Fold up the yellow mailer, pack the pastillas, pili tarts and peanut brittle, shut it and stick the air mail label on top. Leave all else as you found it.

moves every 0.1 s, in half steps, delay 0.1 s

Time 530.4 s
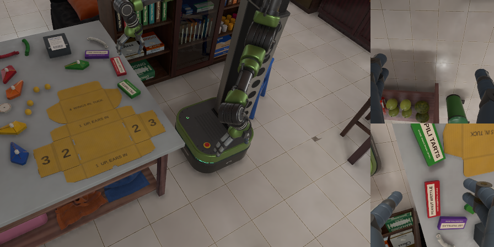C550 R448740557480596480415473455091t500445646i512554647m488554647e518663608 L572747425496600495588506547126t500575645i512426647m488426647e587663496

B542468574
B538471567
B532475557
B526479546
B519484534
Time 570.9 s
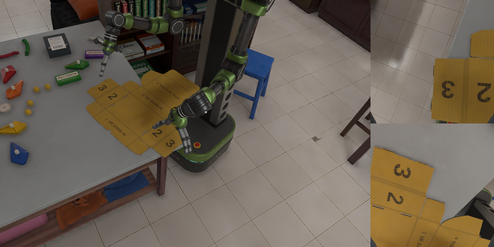C550 R426756551495600503528498596126t500398628i512602629m488602629e503726611 L508759438475587457429513569126t500602627i512399629m488399629e577725523

R442544400502510491500 L595470566461532508500
R456534425 L591476565461532500500
R475520456 L586480562463532491500
L573490556464532483500
L559498549466528474500
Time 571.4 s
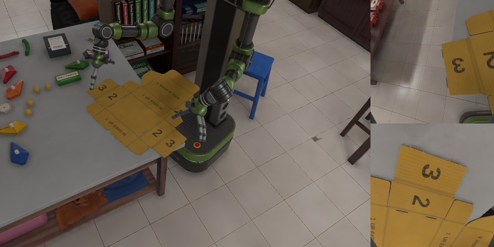C550 R417763534501600504532496595126t500398628i512602629m488602629e489724600 L525753450460573444444529577126t500602627i512399629m488399629e589726546

L541512541467524468500
L527522531468520464500
L511530522470518461500
L504534518470514461500
L499530516469512459500
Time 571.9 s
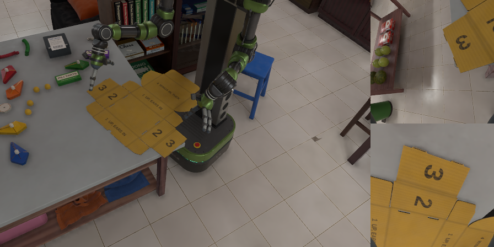C550 R417763533501600504532496595126t500398628i512602629m488602629e489724600 L533755457464567435465555576126t500602627i512399629m488399629e595723557

L502526518469510459500
L509514523469510459500
L516504527469510459500
L525490534469510457500
L532478536469510457500
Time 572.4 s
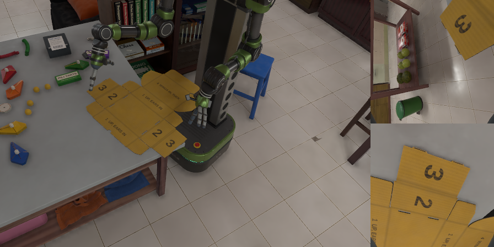C550 R417763533501600503532496595126t500398628i512602629m488602629e489724600 L534760460476561424488575565126t500602627i512399629m488399629e602722559

L543466540471510457500
L547460541471510459500
L539466531479506470500
L526478519488504482500
hold
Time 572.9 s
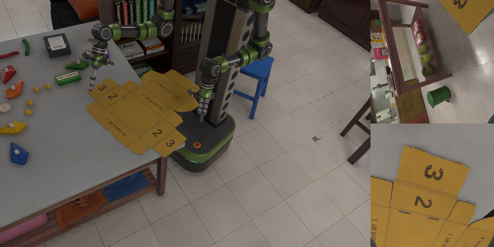C550 R417763533501600503532496595126t500398628i512602629m488602629e489724600 L542754468486550415515586548126t500602627i512399629m488399629e615718559

L505496503
hold
hold
hold
Lt500497503i500503503m500503503
Lt500488509i500512509m500512509
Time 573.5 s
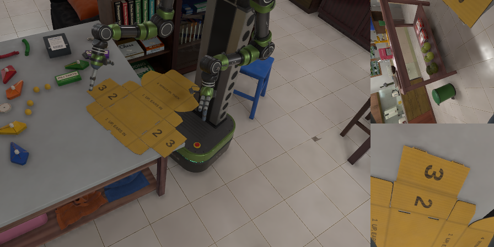C550 R417763533501600503532496595126t500398628i512602629m488602629e489724600 L542753468487550414517586547126t500602627i512399629m488399629e615718559

Lt500479515i500521514m500521514
Lt500477515i500523514m500523514
Li500517509m500517509
hold
hold
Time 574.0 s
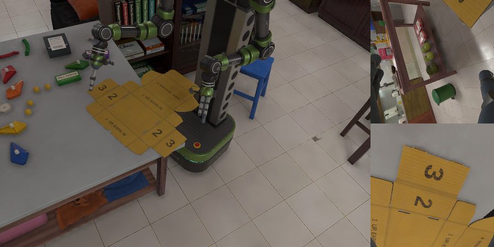C550 R417763533501600503532496595126t500398628i512602629m488602629e489724600 L542753468487550414517586547126t500577645i512424645m488424645e615718559

hold
Rt500499499
Rt500503503i500496503m500496503
Rt500511509i500487509m500488509
Rt500521515i500478515m500478515
Rt500523514i500477514m500477514
Rt500516509m500483509
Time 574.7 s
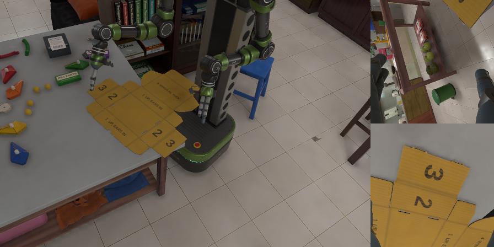C550 R417763533501600503532496595126t500409636i512591637m488591637e489724600 L542753468487550414517586547126t500576646i512426646m488426646e615718559

hold
Ri500496502
hold
R502506502 L504506501498500500500t500495500i500505501m500505501
R503540504500502500500 L515540503494496499500t500488500i500513501m500513501
R505578505 L530582506489492498500t500489500i500512500m500512500
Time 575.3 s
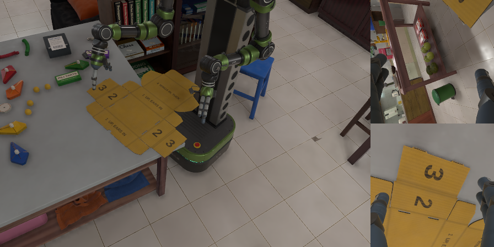C550 R417763533501600503532496595126t500424645i512574647m488575646e489724600 L542753468487549414517587547126t500574646i512427646m488427646e615718559

R506594507 L540614508485490499500t500490499i500510499m500510499
R505592505 L545630511484488499500t500490499i500510499m500510499
R503582504 L544636515482490500500t500489500i500511500m500511500
R502572502 L541638520482494500500t500488500i500512500m500512500
R502550502 L536640527484500501500t500497500i500502500m500502500
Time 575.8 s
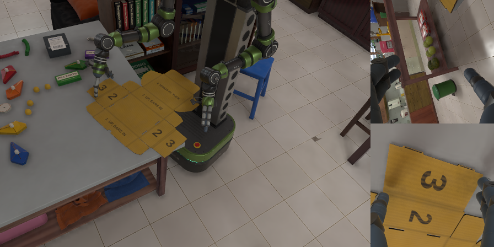C550 R418778534501600504533496594126t500424645i512574647m488575646e491725601 L549772469493542409515590540092t500556645i512446646m488446646e620716560

R503534504t500501501 L531640532484504501500t500488500i500509500m500509500
Rt500502501 L520638537484508501500t500495500i500505500m500505500
Rm500499501 L509632541484510501500t500499500i500501500m500501500
Rt500503501 L489616545480520504500t500501500i500501500m500501500
Rt500503502 L472598551476528505500
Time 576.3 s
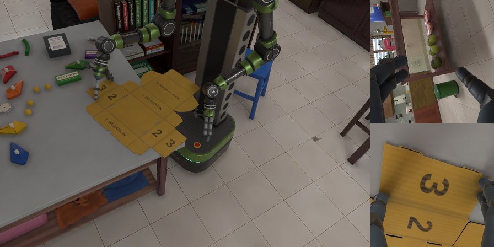C550 R417781533499600501533499594126t500423645i512575646m488575646e491725602 L554798475492530405515595529073t500545646i512455647m488455647e621717554

Rt500503502m500497501 L455578560475536505500t500499500i500501500m500501500
Ri500498501 L443560571477540507500
Rt500504502 L432540584479542506500
Rm500497502 L423522593483544508500
Ri500497501m500496502 L419512603485544507500
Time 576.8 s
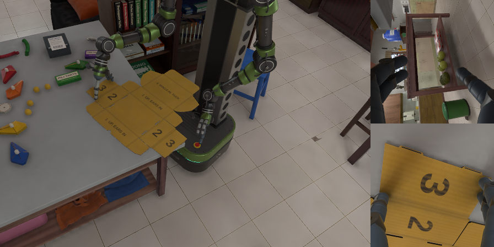C550 R417781533499600501533500594126t500424645i512575646m488575646e491725602 L547813486471514406516598510073t500546646i512456647m488456647e615721536

L416506609488546509500
L413504612491546508500
Rt500504502m500495502 L413500614495544507500
Rt500505502i500496502 L411498612499540504500
Rm500495502 L409496613503536504500
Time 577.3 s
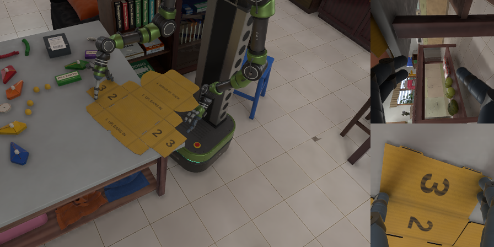C550 R417781533499600501533500594126t500424645i512575646m488575646e491725602 L530814507444505417511599498073t500546646i512456647m488456647e602724526

L406494609505530503500
Rm500494502 L406492609507526503500
Rt500505502 L406488607506526501500
Rt500506502i500495502 L406482607508526500500
L406478607508526498500
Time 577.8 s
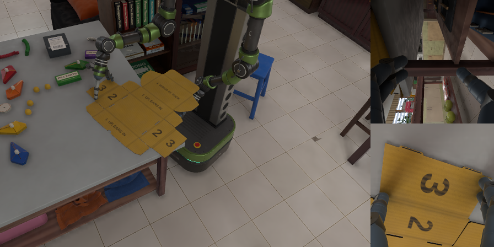C550 R417781533499600501533499594126t500424645i512575646m488575646e491725602 L511813530427505432508600498073t500546646i512456647m488456647e590726532

Rm500494503 L408472607508526498500
Rm500493503 L406470607510524498500
L409468603510520498500
L430474576508514498500
Rt500507503i500494503 L456484546
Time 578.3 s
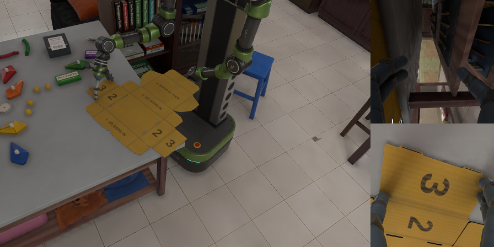C550 R417781533499600501533499594126t500424645i512575646m488575646e491725602 L495808548418509443509600502073t500546646i512456647m488456647e584726537

Rm500492503
hold
Ri500494502
hold
Rt500508503m500492503
Ri500494502
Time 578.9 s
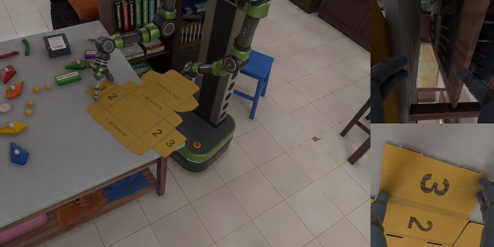C550 R417781533499600501533499594126t500424645i512575646m488575646e491725602 L490806554416510446509599504073t500546646i512456647m488456647e582726539

Rt500508504i500493502m500491503 L497502496
L495504497
hold
Rt500509504 L495504497
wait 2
Rt500510503
Ri500493503
Rm500491503 L496494503
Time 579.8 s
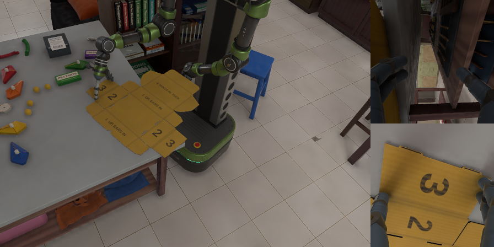C550 R417781534499600501533500594126t500424645i512574646m488574646e491725602 L490807554416510446509599504073t500546646i512456647m488456647e582726540

R505532505 L487464515502502498500
L479432525504502497500
R505534505t500510504 L475404526507502494500
Ri500492503 L477390519512502489500
L482382502517502482500
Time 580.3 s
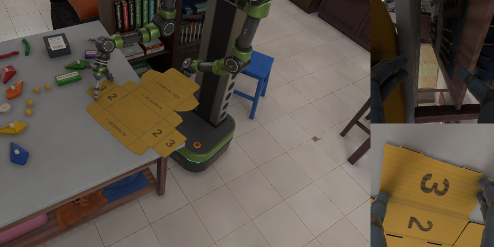C550 R417781533499600501533499594126t500424645i512575646m488575646e491725602 L488799557416512447511599505073t500546646i512456647m488456647e585726537

Rm500490504 L485376485521500475500
L486376470523496471500
L480378461524492468500
Ri500491503 L471384451524488467500
Rm500489503 L461392441526486466500m500497500
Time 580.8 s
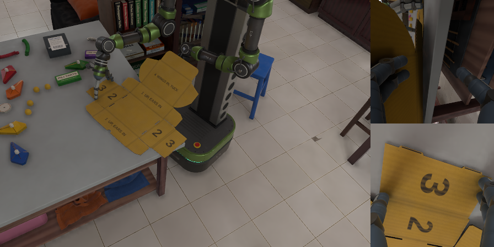C550 R417781533499600501533499594126t500424645i512575646m488575646e491725602 L485777555420531449525595518071t500546646i512456647m488458647e593726531

Rt500511504 L450406429526482468500m500496500
Rm500489504 L442422418526478468500
Rt500511505i500491504 L434440409526474470500m500496500
L425456405528472470500
L419472404530472469500m500496500
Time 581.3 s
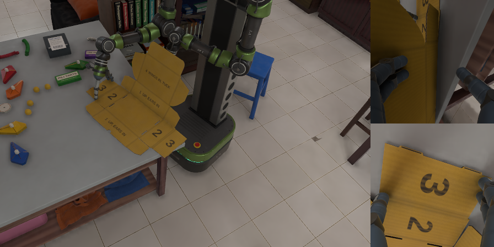C550 R417781533499600501533499594126t500424645i512575646m488574646e491725602 L477760542435555448541583537072t500546646i512456647m488457647e586726536

Rt500511504 L415488403530472469500
Ri500491503 L415506405531474471500
Rt500512504 L416522409531474473500
L421536416530478477500
L429544425527480480500
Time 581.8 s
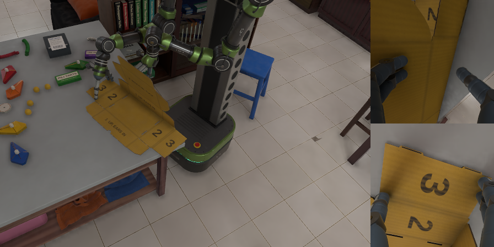C550 R417781533499600501533499594126t500425646i512575647m488574647e491725602 L463758525457576451547565560073t500546646i512456647m488455647e562723538

Ri500490503 L440550435521484485500m500501500
Rm500488504 L452548447518488488500m500502500
L468536464
hold
Lm500501500
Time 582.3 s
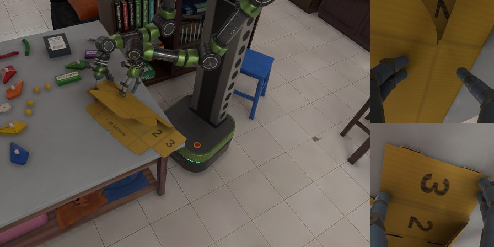C550 R417781533499600501533500594126t500425646i512575646m488575646e491725602 L452766513470586459546551573072t500546646i512458646m488455647e546717532

L502504500t500505500i500490501m500495500
Ri500490504 L522492516497498505500t500514500i500479500m500487500
L550482535493496507500t500521500i500472499m500480500
Ri500489504 L585488544489490508500t500521500i500462494m500479500
L611502544488486509500i500469493
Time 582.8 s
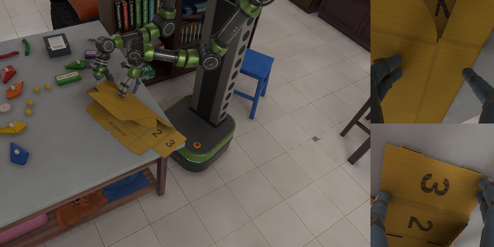C550 R417781533499600501533499594126t500425646i512575646m488575646e491725602 L454766514469585458545552573099t500559646i512442647m488443647e549719533

Rm500487504 L628514537487480507500t500509499i500480493m500490499
L635518529489478506500i500494498
L635514513491476504500i500502502
L636510496492474502500i500505503
L637504480492474500500i500509505
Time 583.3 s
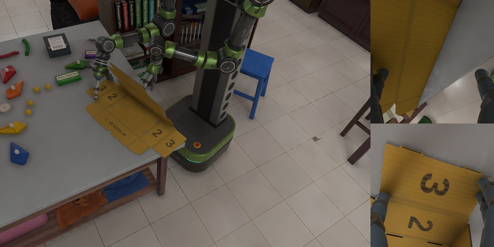C550 R417781533499600501533499594126t500425645i512574647m488574646e491725602 L477767521470580448533560573126t500575645i512411640m488426646e573725537

L638500474491474498500i500509504
L639498469491474496500i500505501
L636498468493476495500
Rt500512504i500488504 L634500464493476493500i500500497
L630500457491476494500i500500499
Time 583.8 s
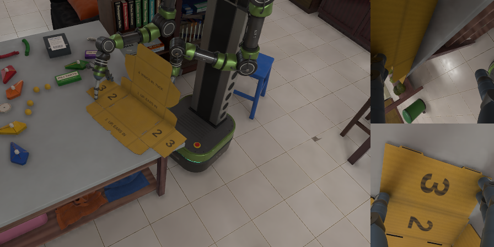C550 R417781533499600501533499594126t500425645i512574647m488574646e491725602 L504767517480577440521563574126t500575645i512425647m488426646e596725536

Ri500488503 L618498441488472492500i500501500
L609496424488470490500
L599496408487468488500
L596498401487466486500
L593498397487466486500
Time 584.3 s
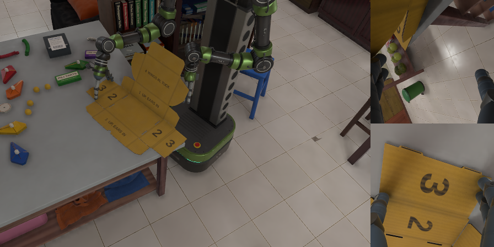C550 R417781533499600501533499594126t500424645i512574646m488574647e491725602 L529766503496573432510568573126t500575645i512426646m488426646e614721542

Rt500513505i500489504 L593498397487464486500
L594498401489464486500
L591498406489462486500
L570500416490460492500
Ri500489505 L542500428492458500500
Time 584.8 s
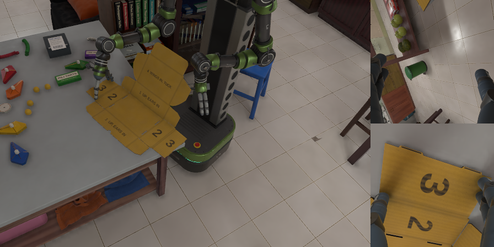C550 R417781533499600501533499594126t500424645i512574646m488574647e491725602 L548765485519568429499573569126t500575645i512426646m488426646e613721552

L503504436500460512500
Rt500513505 L472506443509464523500
L452510455519474533500
L444514469524482538500
L443516481528488539500
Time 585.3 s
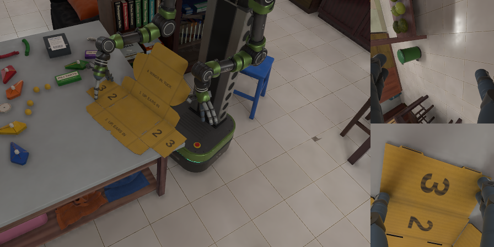C550 R417781533499600501533499594126t500425646i512574647m488574647e491725602 L548766474527573437475568569126t500575645i512426646m488426646e602723551

Ri500489503 L441516490529492541500
L440514494531494541500
L442514498533494540500
Ri500489503m500489504 L443512500533494540500
L444512504533494540500
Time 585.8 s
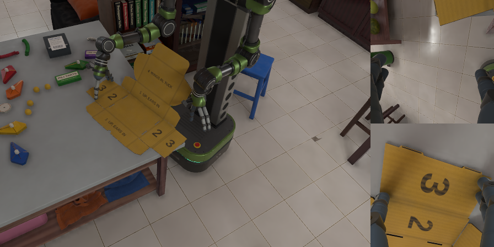C550 R417781533499600501533499594126t500425646i512574647m488574647e491725602 L539769473511587452458548577126t500575645i512426646m488426646e596725549

L444510507533494540500
Rt500513504 L449508509530494539500
L462504506522496528500
L478502502
hold
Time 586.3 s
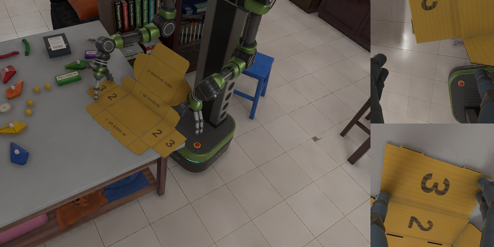C550 R417781533499600501533499594126t500425645i512574647m488574647e491725602 L528771474488595472446517582126t500575645i512426646m488426646e592725546

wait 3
Ri500490504
Rt500512505
L496500501
Ri500490503
hold
Rt500512504i500491503
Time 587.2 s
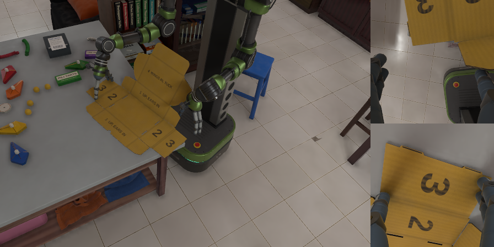C550 R417781533499600501533499594126t500425646i512573647m488574647e491725602 L528771475486595473445515582126t500575645i512426646m488426646e592725546

hold
Rm500489503 L496502499
hold
Rt500511504 L492504491502498500500
Ri500491503 L477514466511492506500
L457522439522484508500
Rm500489504 L435522424528474508500
L420510431529470502500
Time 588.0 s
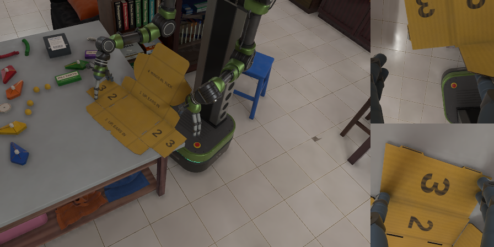C550 R417781533499600501533499594126t500425646i512573647m488574646e491725602 L526773471485596477442511581126t500575645i512426646m488426646e589726542

Ri500492503 L413486463525466495500
L411468504521468485500
L411462545516472480500
L415472571513476475500t500501500
L423496583511484475500
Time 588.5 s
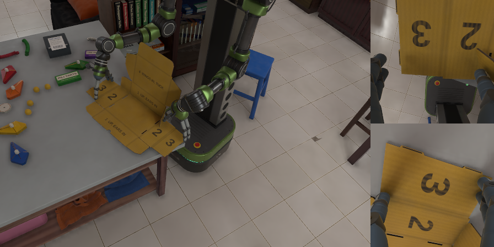C550 R417781533499600501533499594126t500425646i512574647m488574646e491725602 L509770467494599491427502568126t500574646i512426646m488426646e577725527

L436518587509490476500t500502500
Rt500510504 L456538583506494480500
Ri500492503m500489504 L472544573505496485500
L486536552502498489500t500501499
Rt500510503 L494516522
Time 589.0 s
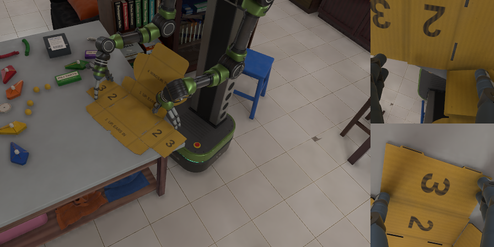C550 R417781533499600501533499594126t500425646i512574647m488574647e491725602 L500773481508600496423509563126t500575646i512426646m488426646e574725528

L503484475498498500500
L515458434497498505500t500501500
L533446405497498507500
L548450394499498504500t500494500i500506500m500506500
Rt500510504 L548462396498492502500t500487500i500513500m500513500
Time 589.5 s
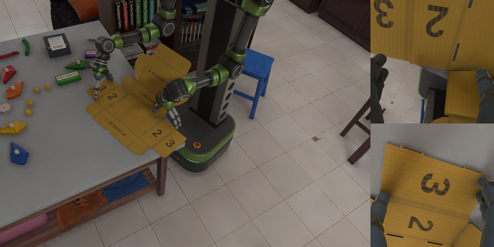C550 R417781533499600501533499594126t500425645i512574647m488574647e491725602 L503770475507600495422509562126t500576645i512426646m488426646e573725525

R506528507 L535472405498486500500i500512500m500512500
R504500507i500493503 L504482420498474498500t500490500i500505500m500505500
R505472505 L472490434497462496500t500493500i500508500m500507500
R506456501504492497500i500494502m500491503 L434502448497454495500t500488500i500512500m500512500
R511450494504482499500i500497500 L406512458497450495500t500488500i500512500m500512500
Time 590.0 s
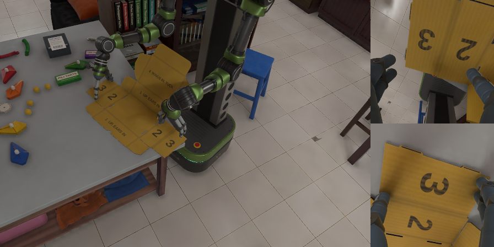C550 R417779534500600502533498594121t500429647i512569649m488566649e491725602 L505765459508600496414509550100t500559646i512442647m488441647e569723517

R514456491502470500500t500499500i500504498m500506498 L387520468499450494500t500489500i500512499m500512500
R518472490500460500500t500492498i500507498m500509497 L376524473497450495500t500488494i500512493m500512494
R518486488500454498500t500492497i500506498 L370530476497450495500t500488490i500513489m500512490
R520496488500450498500t500494497m500505498 L369532478497450495500t500487485i500512486m500513485
R522498487500448498500 L377530487497454496500t500495499i500502500m500502500
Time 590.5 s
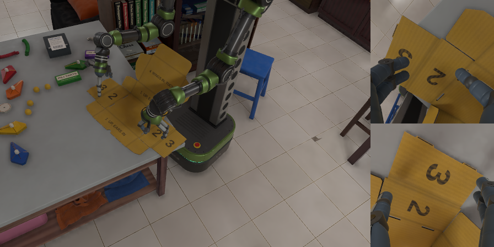C550 R420773532500600503515497599126t500428647i512573647m488572648e490725601 L487769452514599498404514523063t500541641i512462640m488461641e558718510

R524500487498448500500 L389528494498460500500t500490497i500506498m500507498
R524498487498448500500 L403526504498466502500t500498497i500500499m500500499
R523500485498448500500 L410526510498470502500t500492495i500507496m500507496
R523500485500450498500 L417526515498472502500t500488494i500510496m500510496
R521500485500450498500 L418526517498474502500t500503500i500498500m500498500
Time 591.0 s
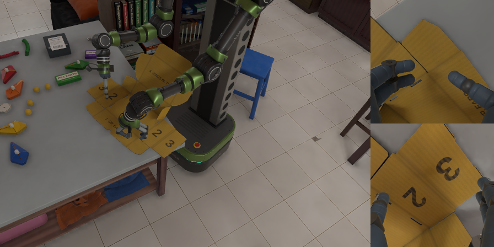C550 R424773529499600503481497598126t500425645i512574647m488574647e488724599 L465774451516599501401516497044t500530632i512469634m488469635e542709504

R524500487500450498500 L418526519499474504500t500507499i500496498m500497497
R522500487500448500500 L424522518499476504500
R524500487498448500500 L446514513498482502500
R522502487498448500500 Lm500499499
R522504487500450498500
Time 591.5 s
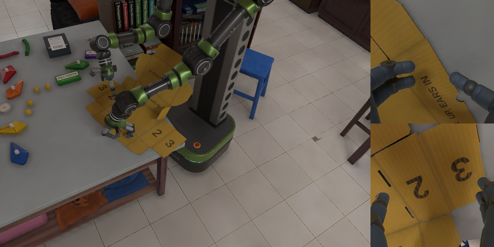C550 R427773526498600502450497587126t500425645i512574647m488574647e486723596 L450779454514599503403514481046t500532630i512469631m488470631e530700501

R518512488500456498500
R514526491500470500500 L502500502
R511544496500482500500
R508556498
R504558499
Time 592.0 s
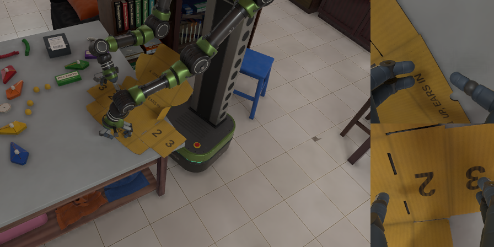C550 R431777524498600501429498571126t500425645i512574647m488574647e484722594 L448780454514599503403514478046t500533630i512469631m488469631e528698501

R502542500
R502530502t500501501
Rt500502501
hold
Rm500498501
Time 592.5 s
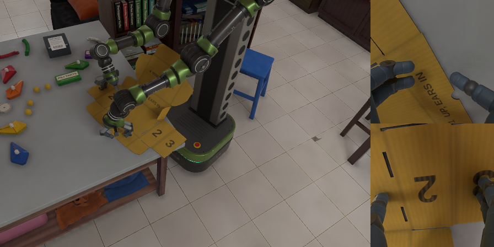C550 R431781524499600500428499569126t500424645i512575646m488575646e483722593 L449779455514599503403514479046t500533630i512469631m488469631e528697500

R503528504t500502502
Ri500498501
hold
Rt500503501m500497501
L500500498
